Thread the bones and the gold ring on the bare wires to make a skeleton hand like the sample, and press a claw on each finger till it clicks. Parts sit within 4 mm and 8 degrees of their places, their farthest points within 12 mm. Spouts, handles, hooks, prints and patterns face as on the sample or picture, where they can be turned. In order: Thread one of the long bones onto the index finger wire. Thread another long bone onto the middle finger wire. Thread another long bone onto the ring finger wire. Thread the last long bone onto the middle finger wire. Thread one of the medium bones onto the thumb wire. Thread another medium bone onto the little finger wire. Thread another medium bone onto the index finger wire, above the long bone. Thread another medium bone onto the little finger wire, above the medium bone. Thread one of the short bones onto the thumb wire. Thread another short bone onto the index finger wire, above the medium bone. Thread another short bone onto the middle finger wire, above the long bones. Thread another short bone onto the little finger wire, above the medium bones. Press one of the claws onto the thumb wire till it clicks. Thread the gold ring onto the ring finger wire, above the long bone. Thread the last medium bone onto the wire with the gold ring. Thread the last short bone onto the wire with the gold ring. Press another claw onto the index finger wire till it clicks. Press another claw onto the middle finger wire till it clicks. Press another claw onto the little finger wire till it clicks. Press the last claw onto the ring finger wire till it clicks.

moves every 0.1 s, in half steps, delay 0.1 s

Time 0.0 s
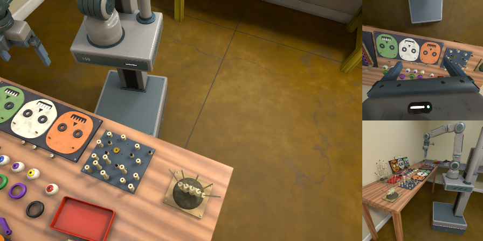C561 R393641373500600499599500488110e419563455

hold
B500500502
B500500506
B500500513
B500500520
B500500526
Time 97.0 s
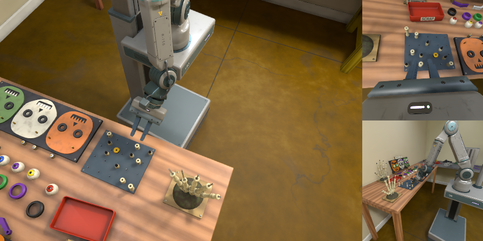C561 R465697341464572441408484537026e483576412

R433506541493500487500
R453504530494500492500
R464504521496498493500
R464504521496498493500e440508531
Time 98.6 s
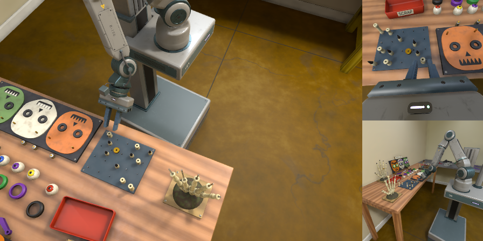C561 R441706352474571434407500536026e440586429

R490524479499500501500e459540491
R492522482e466536492
R495514487e476526496
R497506494e487514499
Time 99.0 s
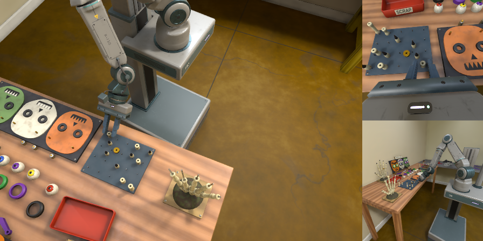C561 R439710348474571434407500536026e432594427

hold
hold
R500500500500500500474
hold
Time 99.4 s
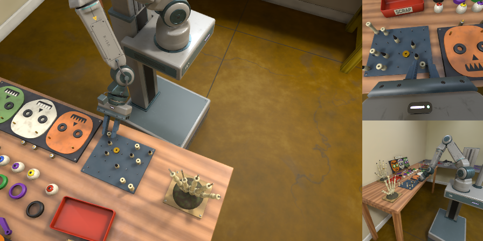C561 R439711347474571434407500536023e430595427

hold
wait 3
R501486499
R503472497
R513448493
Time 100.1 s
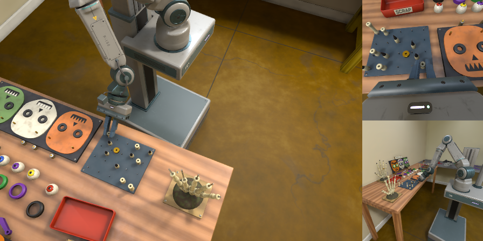C561 R439710347474571434407500536015e431595427

R527434487
R553434470503500503500
R575446458503500506500
R585452451503500506500
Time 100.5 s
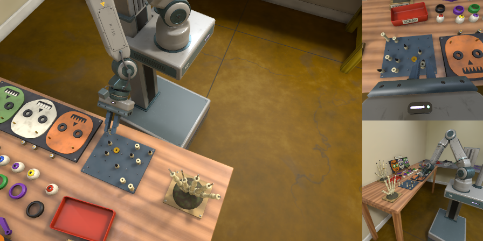C561 R445698344473571434407499537015e444583428

R586454452502500504500e577472471
R585454451502500504500e572480477
R585456451502500504500e567484478
R585454451503500506500e563486480
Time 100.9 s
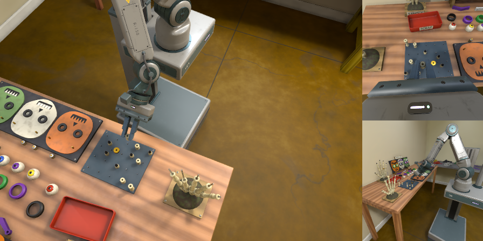C561 R463688334471571435407495537015e461577422

R585452454502500507500e553492479
R586454452e543498478
R585456451502500504500e538504475
R585454451503500506500e532508472
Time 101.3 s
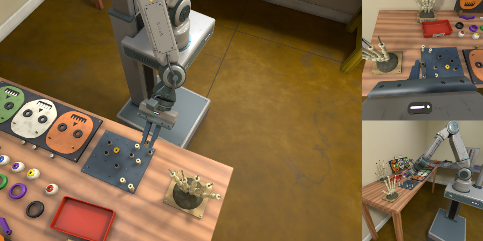C561 R481678324468570436407491536015e473575418

R585454451503500506500e529512467
R586454452502500504500e527516462
R585456451500500506500e527518460
R584456453500500506500e530524457
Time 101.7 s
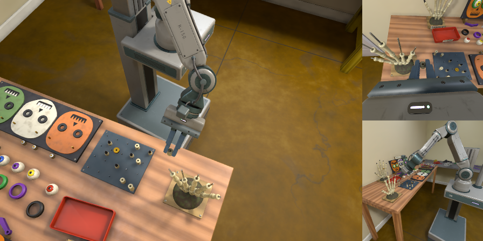C561 R497670316466570438408487536015e480577411

R585454451502500504500e534526455
R584454453502500504500e538528454
R579456454500500506500e541530454
R570464461500500506500
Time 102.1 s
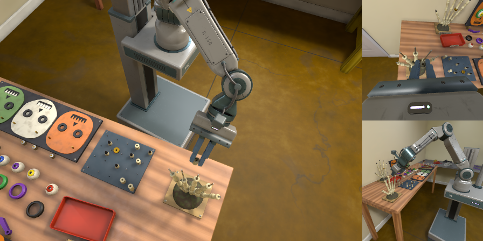C561 R515660306463570438408484536015e487582402

R556472470
R536480479
R521486487
R510494493
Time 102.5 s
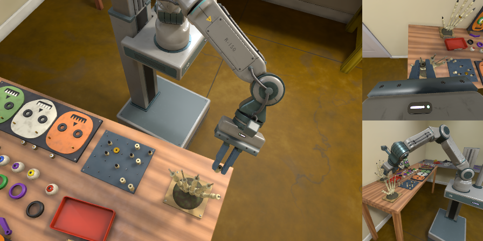C561 R530653298461569439409481536015e494587395

hold
R500500500501500501500
R500498500
hold
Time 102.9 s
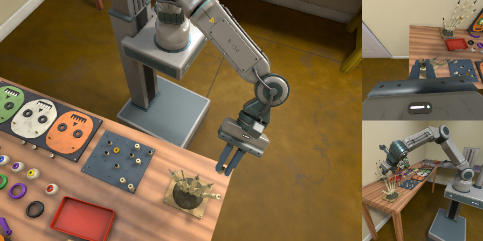C561 R531652297461569439409481536015e495588394

hold
hold
R494500489499498501500
R489502476
R485506466501498501500
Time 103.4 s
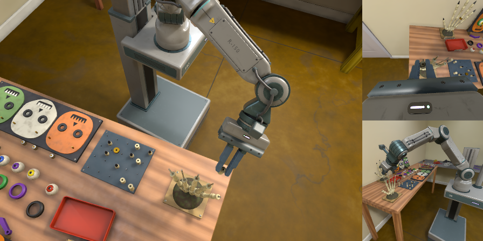C561 R531652297461569439409480536015e495588394

R484512465503498503500
R488518478500498503500
R491522492
R496524502e491508492
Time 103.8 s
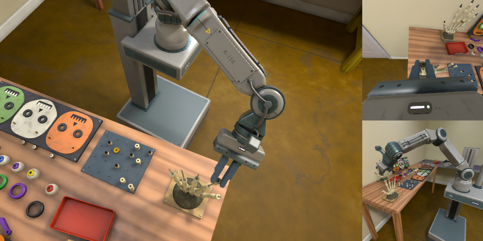C561 R527654290461569439409478534015e495592391

R494526503
R493534502
R493540504
R493534504
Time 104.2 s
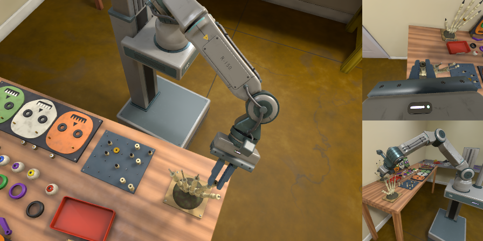C561 R527659290461568438409478534015e494593389

R494524503
hold
R500504500
hold
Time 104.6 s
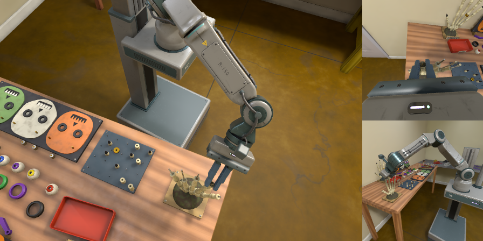C561 R525665291461568438409478534014e493594388

hold
R500500500500500500510
R500500500500500500506
hold
hold
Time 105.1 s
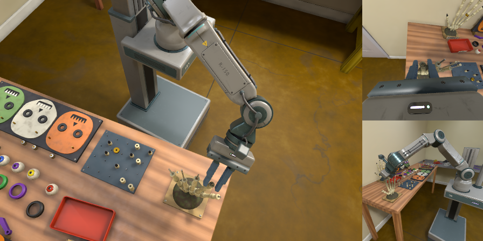C561 R525666291461568438409478534022e494594388

R500498503
R503498511
R508500524
R513502548
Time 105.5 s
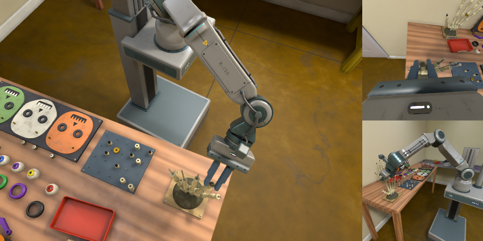C561 R526665292461568438409478534020e494594389

R510506568500500497506e492470531
R484518573498500496500e477466539
R448534566498500493500e466464542
R427542560498502493500e462466543
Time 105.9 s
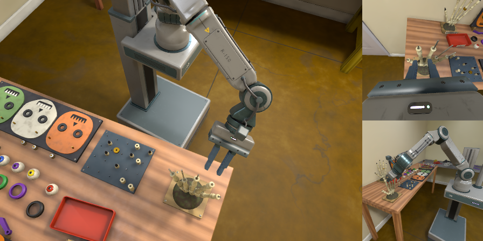C561 R526667304462568438408480534026e492588395

R424542557498502493500e461470541
R424542554498500493500e463474539
R422542553498500493500e464478538
R421544554497500492500e467482535
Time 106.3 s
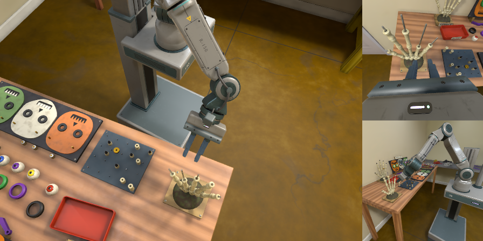C561 R510676316465569437407485535026e484581404

R424544554497500492500e467486532
R424542554498502493500e465490528
R422544553500502492500e461494524
R422544553497500492500e455498521
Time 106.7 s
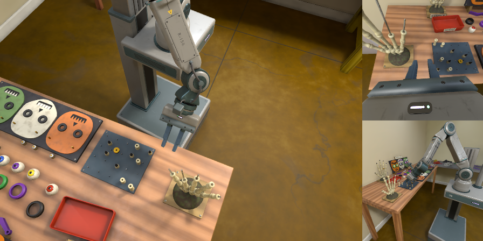C561 R494685327469570436407491535026e477578410

R421542554497500492500e448504520
R425542553498502493500e440510517
R429542546498502493500
R446546531
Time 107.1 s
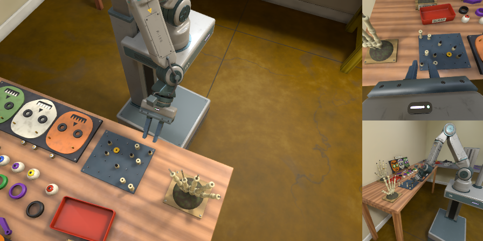C561 R477694338472571435407497536026e466579414

R462544514498500496500
R480536501
R490524496500500500500
R498512496
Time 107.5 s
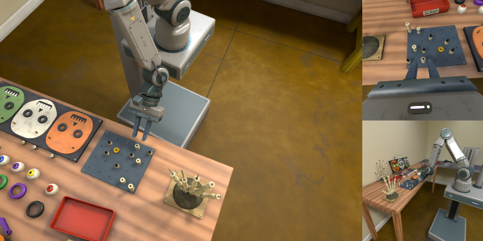C561 R468703342475571434407501536026e455585413

hold
hold
hold
R498506493
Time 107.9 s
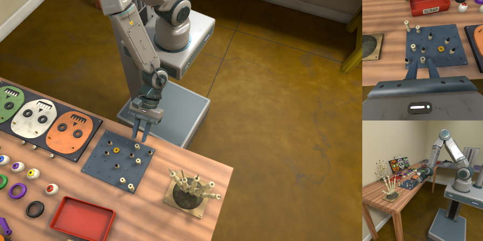C561 R468705341474571434407500536026e454587411

R495514487
R492524479
R492528476
R494522480
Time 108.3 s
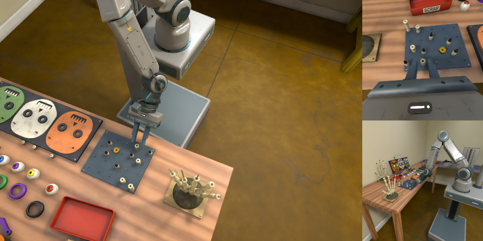C561 R467708338474571434407500536026e452590408

R497514489
R497506494
hold
hold
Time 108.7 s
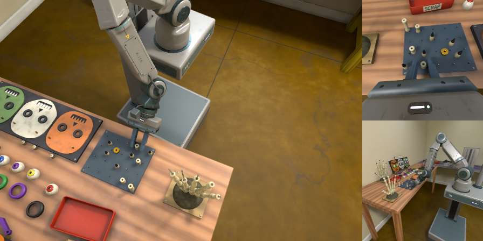C561 R466711335474571434407500536026e450593405

R501500501500500500473
hold
R500500500
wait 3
R500486500
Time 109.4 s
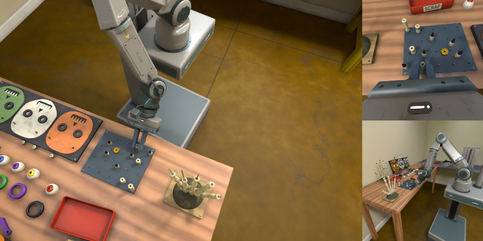C561 R466711336474571434407500536014e450593405

R501470499
R511444494e532456533
R522424485
R543418472
